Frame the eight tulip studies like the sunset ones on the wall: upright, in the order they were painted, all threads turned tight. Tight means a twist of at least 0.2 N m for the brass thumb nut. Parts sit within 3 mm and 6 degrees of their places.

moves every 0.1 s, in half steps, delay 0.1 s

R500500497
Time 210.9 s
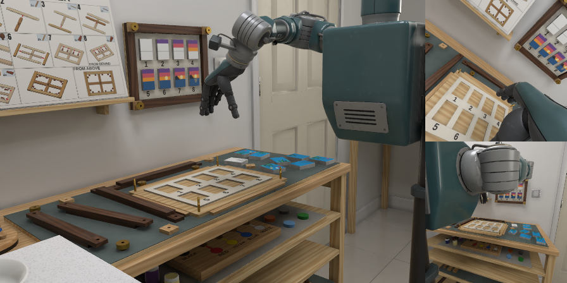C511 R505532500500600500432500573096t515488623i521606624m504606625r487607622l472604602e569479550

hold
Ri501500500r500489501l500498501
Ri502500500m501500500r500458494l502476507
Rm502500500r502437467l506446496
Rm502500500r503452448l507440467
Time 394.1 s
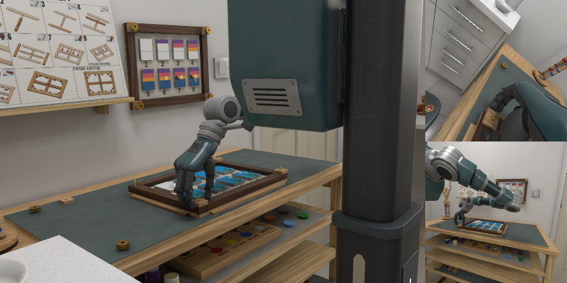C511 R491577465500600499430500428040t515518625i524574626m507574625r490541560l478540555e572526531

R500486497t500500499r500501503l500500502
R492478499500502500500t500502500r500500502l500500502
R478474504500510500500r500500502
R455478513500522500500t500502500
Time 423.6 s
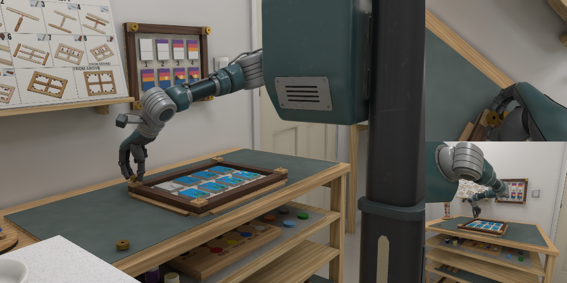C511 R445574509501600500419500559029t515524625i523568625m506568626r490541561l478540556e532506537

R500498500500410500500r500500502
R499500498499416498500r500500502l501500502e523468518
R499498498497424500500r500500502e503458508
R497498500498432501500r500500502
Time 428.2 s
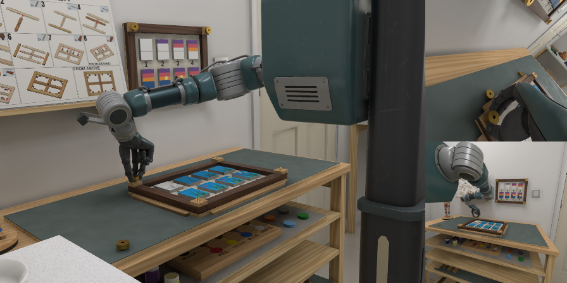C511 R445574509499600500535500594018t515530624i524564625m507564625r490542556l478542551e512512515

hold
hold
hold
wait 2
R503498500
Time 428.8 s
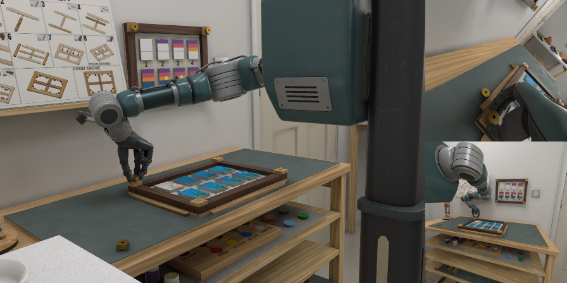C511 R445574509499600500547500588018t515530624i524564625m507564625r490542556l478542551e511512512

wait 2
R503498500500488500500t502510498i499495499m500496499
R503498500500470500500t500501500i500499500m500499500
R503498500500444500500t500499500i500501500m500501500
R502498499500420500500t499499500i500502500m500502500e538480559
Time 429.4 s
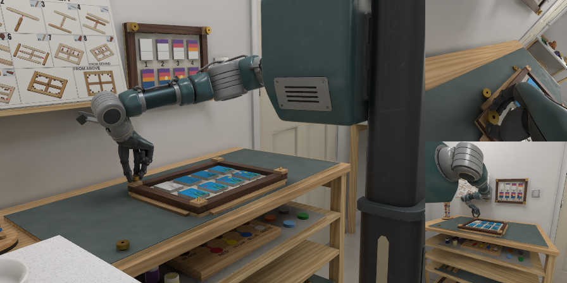C511 R445574509499600500538500592020t516529625i524564625m506563625r490542556l478542551e512512514

R503498498500408500500t499499500i500503500m500503500
R503498498500406500500t499498500i500503500m500503500
R502500499500406500500t499498499e552472561
R502500499500406500500t500497499r500499502l500499502
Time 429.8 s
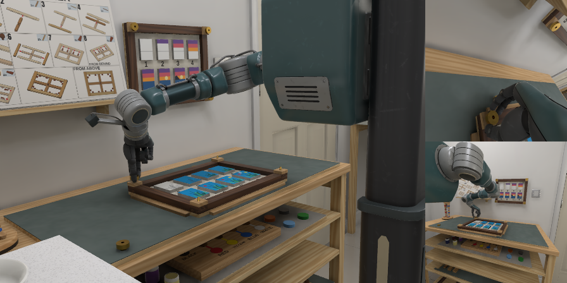C511 R445574509500600499477501597025t516527625i524567625m507567625r490542556l478542551e521508527

R500500497500406500500t500499500m500501500r501497503l501498503
R500500497500406500500r500499506l501498506e558476549
R500498497500406500500r500500504l500500504
R499498498498408501500r500499503l500500503e548472535
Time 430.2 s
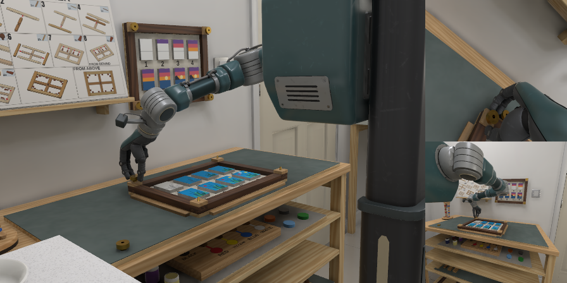C511 R446574509501600500421501561028t515525625i524568625m507568625r490540560l479540555e532502538

R499500498498414501500r500500502l500500502
R499498498498420501500r500500502e517462513
R499498498500430500500r500500502
R497498500500438500500r500500502l501500501
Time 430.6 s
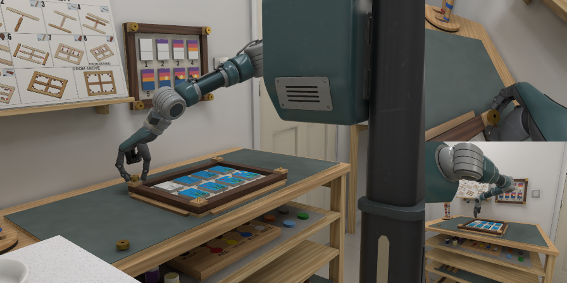C511 R446574509501600500400501502028t515525625i524568625m507568625r490540564l478540558e539496543

R499500498500444500500
R499498498500444503500l501499501
R500498497500440500500e505568496
R500500497500434500500e501590487
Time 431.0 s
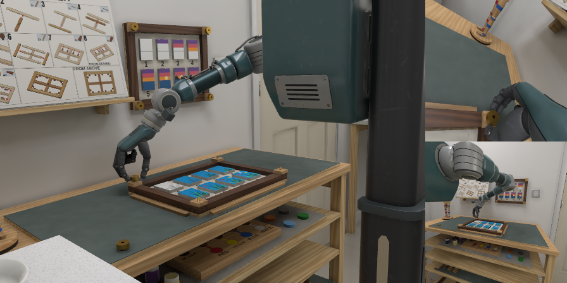C511 R446574509501600500408501461028t515525625i524568625m507568625r490540566l479539559e539495543

R500500497500432500500e488582477
R500500497500432500500
R501498494500442500500
R501498494501466502500
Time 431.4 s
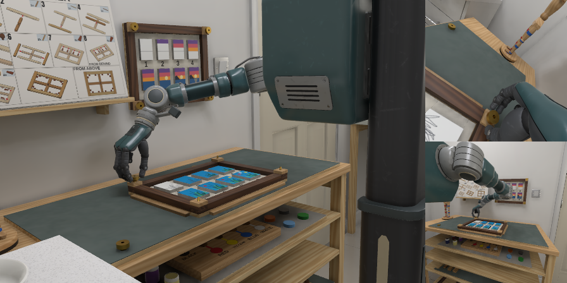C511 R446574509501600500436500423028t515525625i524568625m507568625r490540566l479539560e537510539

hold
hold
hold
hold
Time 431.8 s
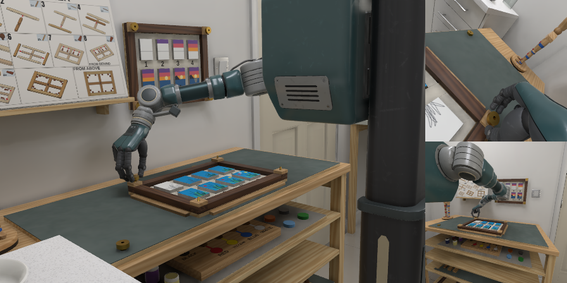C511 R446574509500600500448500414028t515525625i524568625m507568625r490540566l479539560e535511537

R499500498
hold
R499500498
hold
R499500496
hold
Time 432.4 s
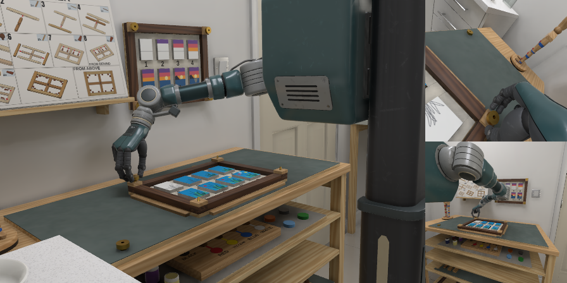C511 R445574509500600500448500414028t515525625i524568625m507568625r490540566l479539560e535511537

Rt500503500i500498500m500498500
Rt500506500i500495500m500495500
Rt500506500i500495500m500495500
Rt499501500i500495500m500495500
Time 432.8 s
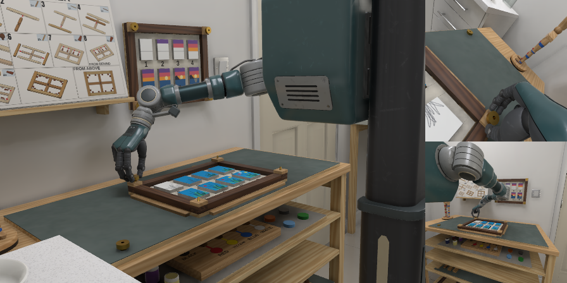C511 R445574509500600500448500415022t515528625i524565625m507565625r490540566l479539560e534511537

Rt500504499i500499500m500499500
Rt500511497i499496499m500496498r500501499l500500499
R502500499t501518495i499494498m499494497r500500497l500500497
Rt502520494i499492497m499492497l501500497
R500500497500502500500i499491497m499491497r500500497
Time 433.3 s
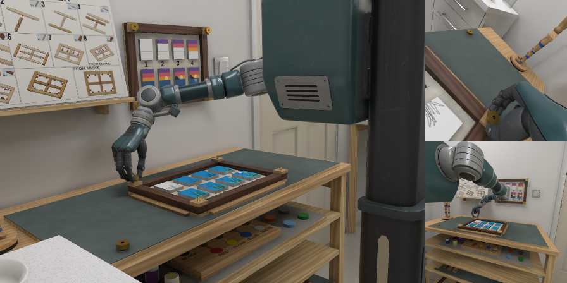C511 R445574509500600500448500415019t515530625i524564626m506564625r490540565l479539558e535511537

R500500497500530500500t501518494r500500497l501501497
R500500497500564500500t500514496i498494498m500493497r500500497e537480530
R500498497500578500500t501513496m501495498r500500497l500500498
R499498496498574501500r500501497l500500498
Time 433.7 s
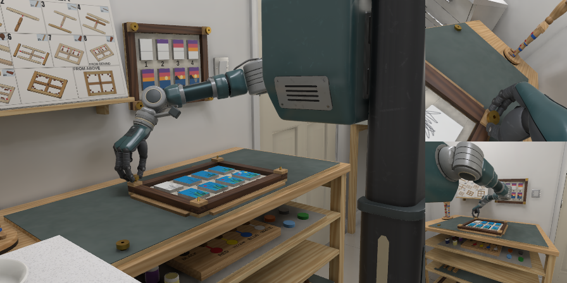C511 R445574509501600500431501428018t514531624i524563625m506563625r490540561l479540555e539510540

R499500496498568501500i499493498m500493497l500500498
R501500494500566500500e505478506
R502498496500566500500t503514496r499501498l500501499
R500500497500566500500t503515496i499493498l500501499
